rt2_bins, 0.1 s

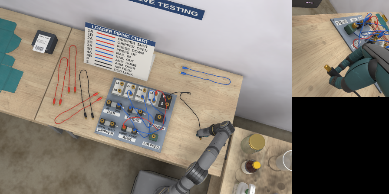R 456 -93 65, 1 -1 -100, -24 97 -1, 2, tips 13 30 104, 14 51 105, 6 37 54. Base. Camera 30 140 1957, 28 7 -96, 29 -96 2

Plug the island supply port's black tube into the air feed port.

0 130 136 128 127 128 116 255 128 128 128 128 128 128 128 128 128 128 128 128
